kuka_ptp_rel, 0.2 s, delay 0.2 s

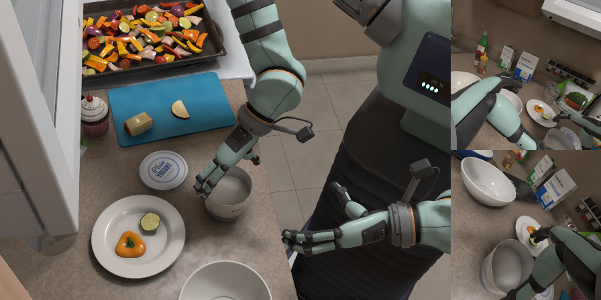R joints -51 144 41 135 68 -64 136, 388 -259 91, 0 0 -100, 96 -29 0, 81, tips 13 -21 97, 18 100 97, 3 100 99. L joints 42 21 -37 121 52 -65 109, 419 -97 194, -11 -93 -36, -99 12 0, 81, tips 13 21 97, 18 -99 98, 3 -100 99. Torso joints 305. Camera 815 -10 822, -52 -32 -80, -59 81 5

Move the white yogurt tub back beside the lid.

R: PTP_REL {A1 -2.09, A2 1.16, A3 0.07, A4 -0.54, A5 -2.30, A6 0.14, A7 1.98}
